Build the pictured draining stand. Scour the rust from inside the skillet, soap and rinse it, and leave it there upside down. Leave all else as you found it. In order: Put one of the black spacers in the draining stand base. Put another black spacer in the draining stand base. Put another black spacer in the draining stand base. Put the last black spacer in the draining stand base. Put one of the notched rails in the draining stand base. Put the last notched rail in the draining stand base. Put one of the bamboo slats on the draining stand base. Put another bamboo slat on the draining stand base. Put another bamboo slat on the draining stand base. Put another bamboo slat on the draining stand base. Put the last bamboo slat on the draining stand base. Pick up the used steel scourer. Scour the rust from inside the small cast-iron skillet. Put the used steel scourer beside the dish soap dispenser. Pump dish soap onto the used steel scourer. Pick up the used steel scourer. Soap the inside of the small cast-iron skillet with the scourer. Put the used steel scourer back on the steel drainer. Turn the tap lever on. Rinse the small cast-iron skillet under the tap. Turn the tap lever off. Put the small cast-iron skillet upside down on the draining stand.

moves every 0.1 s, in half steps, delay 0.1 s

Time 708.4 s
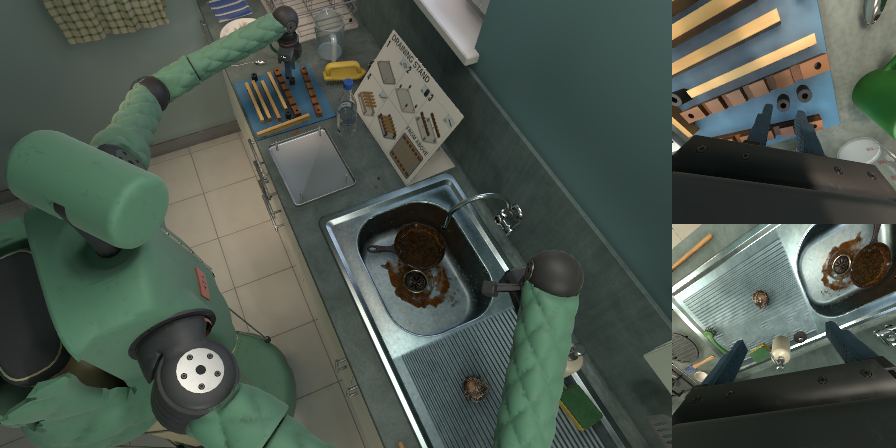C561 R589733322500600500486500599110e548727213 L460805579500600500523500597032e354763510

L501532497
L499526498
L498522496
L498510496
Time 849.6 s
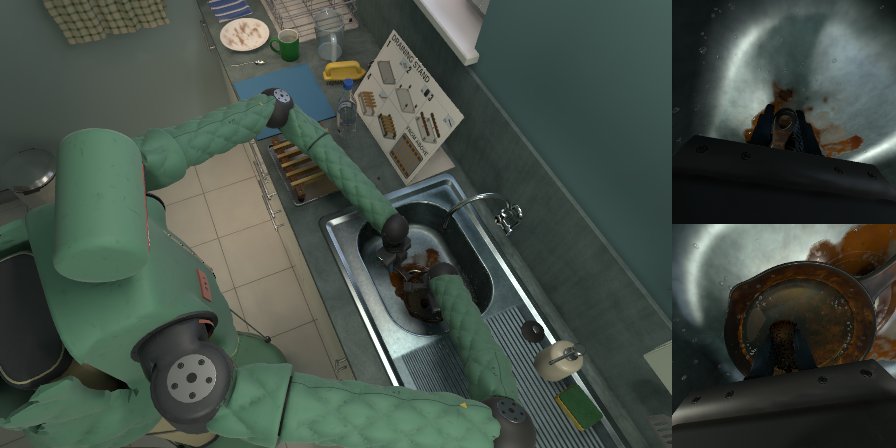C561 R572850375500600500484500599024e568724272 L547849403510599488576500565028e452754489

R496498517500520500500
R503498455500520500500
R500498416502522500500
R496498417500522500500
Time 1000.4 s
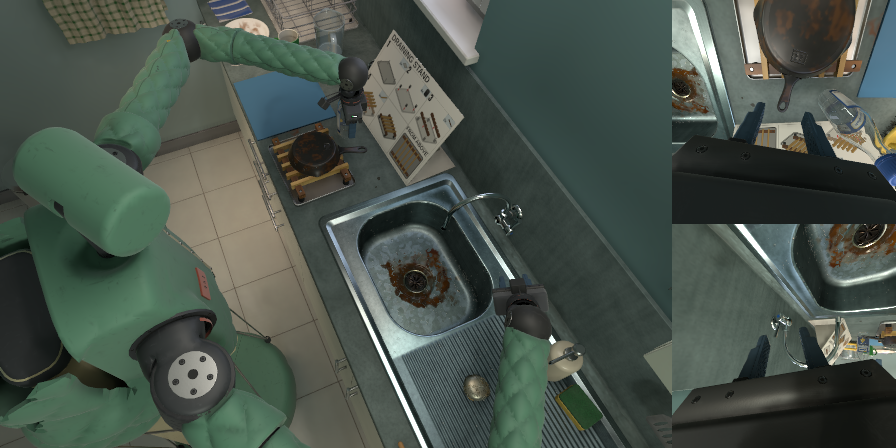C561 R608763356523564573405532502042e542715201 L511773485500600500485500599052e389722523

hold
hold
hold
hold
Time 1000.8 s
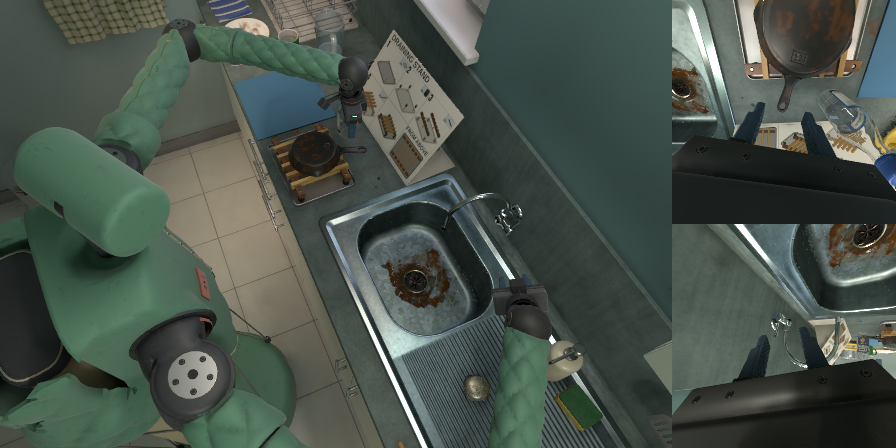C561 R608763356523564573405532502042e542715201 L511773485501600500485500599052e389722523

hold
hold
hold
hold
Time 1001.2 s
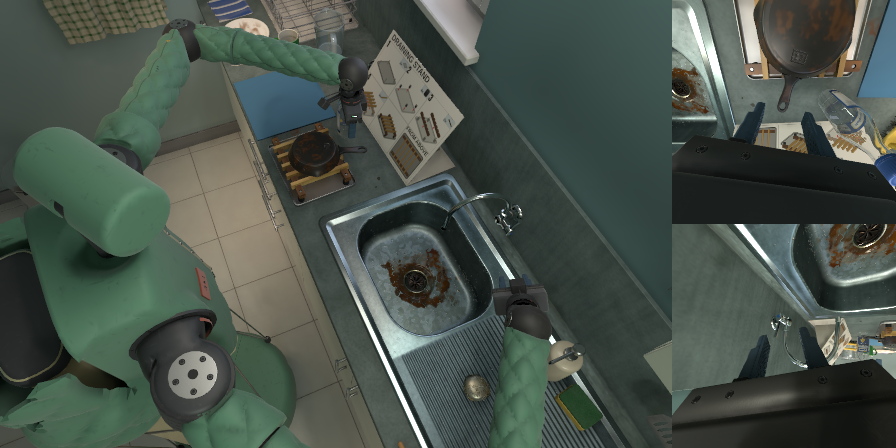C561 R608763356523564573405532502042e542715201 L511773485500600500485500599052e389722523

hold
hold
hold
hold
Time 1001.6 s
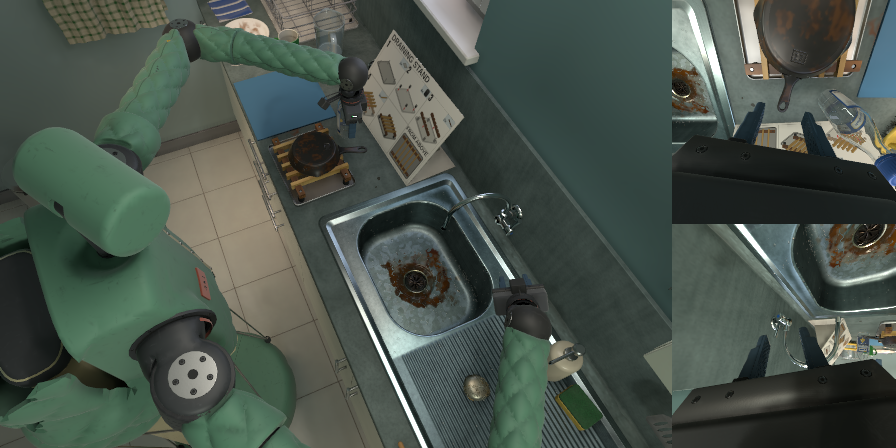C561 R608763356523564573405532502042e542715201 L511773485501600500485500599052e389722523

done
